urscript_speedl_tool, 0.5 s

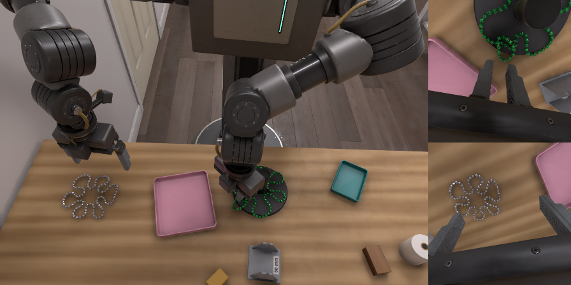R -264 567 349, 0 100 0, 99 0 -16, 110. L 50 646 308, 0 100 1, 67 0 -74, 20. Base. Camera 723, -1 82 58, 100 1 0

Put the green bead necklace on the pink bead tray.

speedl(in_tool([0.000, 0.000, 0.000, 0.00, 0.00, 0.00]), a=5) # right
rq_move(0) # right
speedl(in_tool([0.002, -0.003, 0.018, -0.01, -0.01, 0.01]), a=5) # left
rq_move(208) # left
set_base([0.000, 0.000, 0.000])
